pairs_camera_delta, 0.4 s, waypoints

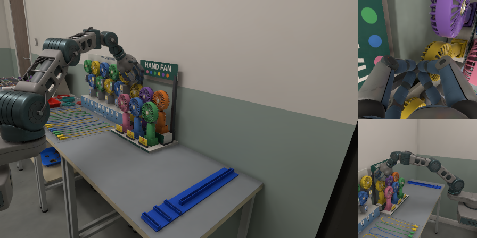R -224 -215 1195, 40 61 69, -91 35 22, 13, tips 0 -17 157, 14 0 156, 0 15 156, -17 0 158. Base. Camera 464, 7 -95 -30

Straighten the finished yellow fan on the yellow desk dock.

position x=-12 y=+5 z=-12 rotation rx=-0.4 ry=+0.0 rz=+0.2 grip=+7 thumb thumb_x=+0 thumb_y=+0 thumb_z=+0 index index_x=+8 index_y=+0 index_z=+3 middle middle_x=+0 middle_y=+7 middle_z=+3 | base forward=+0 left=+0 turn_left=+0.0
